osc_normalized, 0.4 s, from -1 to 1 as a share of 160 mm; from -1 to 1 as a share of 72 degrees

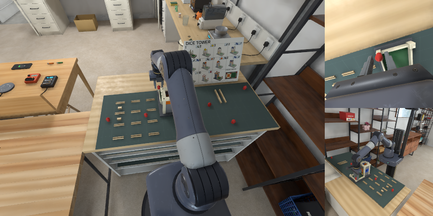R 688 2 71, 0 0 -100, -12 -99 0, 35. Base. Camera 14 137 747, 58 -14 -80, -23 -97 0

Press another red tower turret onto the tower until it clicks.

[-0.050, -0.087, 0.341, 0.000, 0.000, 0.000, 0.37, 0.000, 0.000, 0.000]
